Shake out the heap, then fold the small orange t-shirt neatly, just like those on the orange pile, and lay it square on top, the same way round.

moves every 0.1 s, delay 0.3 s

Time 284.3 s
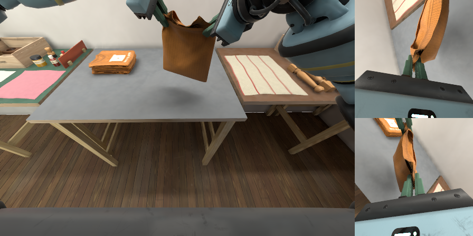C552 R521535353469553579540432562007e599548289 L491535373542573554460568438008e416517291 E500552

R500500496505511495500 L509499507505511495500
R499500497505512495500e488488505 L509499507505511495500
R499500497505511495500e491480503 L510500506506511494500
R499499497505511495500e491476502 L510500506506511494500
R499500498505511495500e488477502 L510500506505510495500
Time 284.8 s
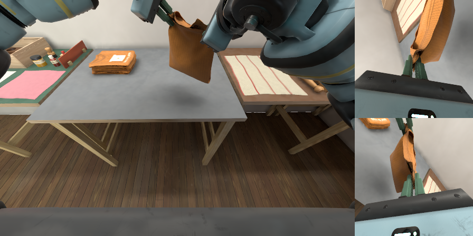C552 R521535351490546588545423545007e594545292 L496535377558564550455577455008e417524293 E500552

R499500498504511494500e484479503 L510499506504510494500
R499500498503511494500e483479502 L511499505504511494500
R498501498503511494500e481476501 L511501505504511494500
R498499499503511494500e481476500 L511497505504511493500
R498500498503511493500e478479500 L510500505503511494500
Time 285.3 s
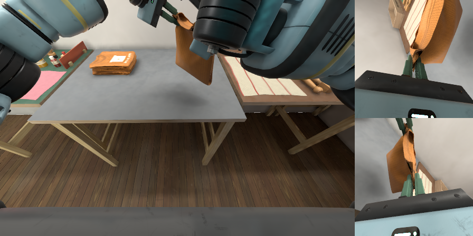C552 R521535350513537592545415528007e588534293 L501535380574553542456585471008e421531296 E500552

R498500499503511494500e479480499 L511499506503510494500
R498500499503509495500 L509499505503508495500
R499499499502507496500e486490499 L507500502503506496500
hold
L501500500
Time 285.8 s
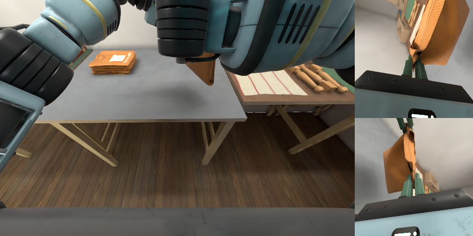C552 R520535349536530589539409515007e577522293 L507535383587541528462591485008e436534297 E500552

hold
hold
R500500500501500500500
hold
hold
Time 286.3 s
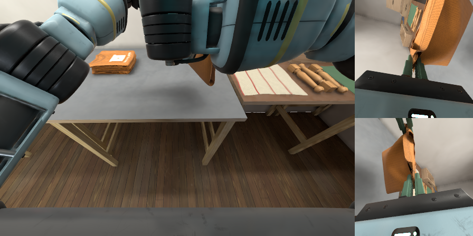C552 R519535349542527587536407511007e573519293 L509535383590537524464593489008e444532297 E500552

hold
hold
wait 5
B501502499
B502504499
B503507498
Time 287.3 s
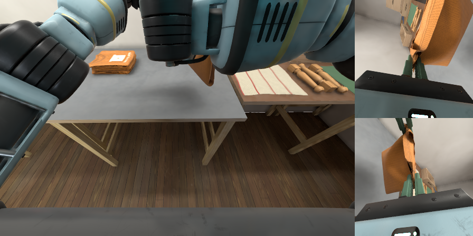C552 R519535349542526587536407510007e573519293 L509535383589538524464593489008e444532297 E500552

B504511497
B505514496
B506516496
B507519495
B508522494
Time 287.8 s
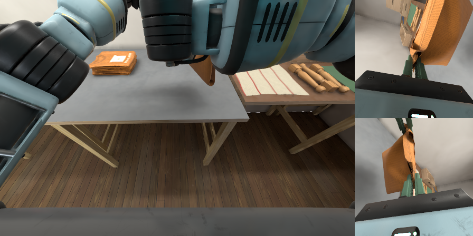C552 R519535349542526587537407510007e573519293 L509535383589538524464593489008e444532296 E500552

B509524494
B511526493
B511528492
B512531492
B512532492
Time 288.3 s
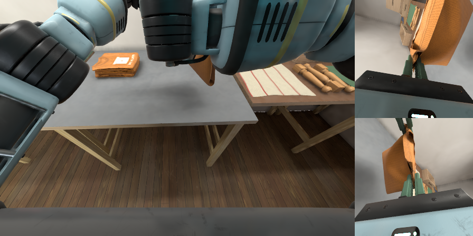C552 R519535349542526587536407510007e574519293 L509535383589538524464593489008e445532296 E500552

B513534491
B514535490
B515537490
B515537490
B515538489
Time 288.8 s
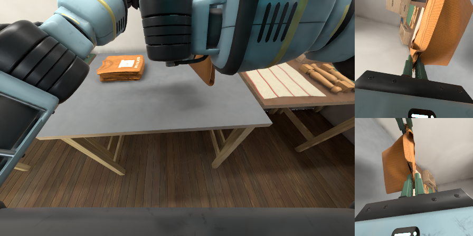C552 R519535349542526587536407510007e574519293 L509535383589538524464593489008e445532296 E500552

B515539489
B515539490
B515539490
B515539489
B515539489
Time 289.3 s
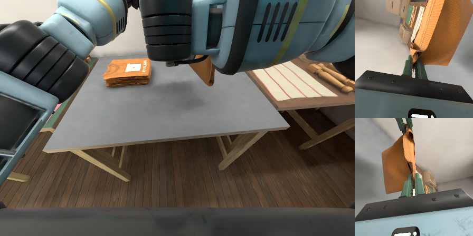C552 R519535349542526587536407510007e574519293 L509535383589538524464593489008e446532296 E500552

B515538490
B515537490
B514536490
B513535490
B513533491
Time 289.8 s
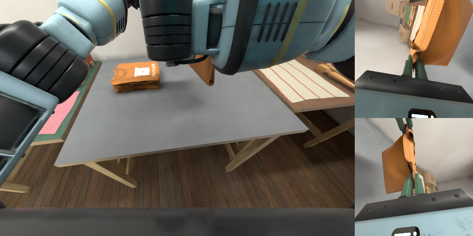C552 R519535349542526587536407510007e575519292 L509535383590537524464593489008e446532296 E500552

B512532492
B512530492
B511528492
B510526493
B509524494
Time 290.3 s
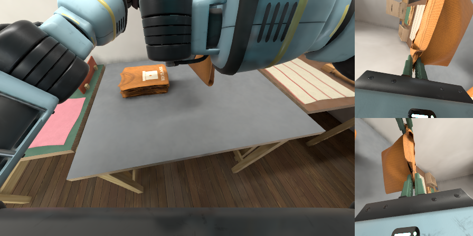C552 R519535349542526587536407510007e574519293 L509535383589538524464593489008e445532296 E500552

R500500499 B508520495
B507518495
B506515495
B505513496
B504510498
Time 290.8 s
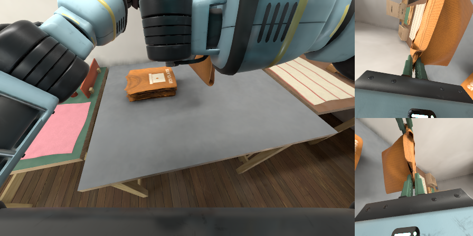C552 R519535348542526587536407510007e574519293 L509535383590537524464593489008e445532296 E500552

B502507499
B501504499
hold
hold
B501501500
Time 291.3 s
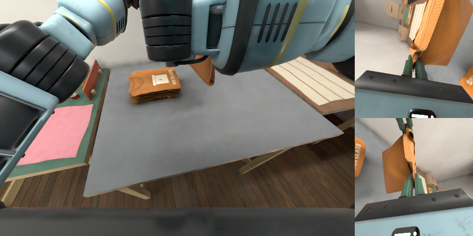C552 R519535348542526587536407510007e573519293 L509535383590537524464593489008e444532297 E500552

B501503499
B501504499
B502504499
B502505499
B502506498
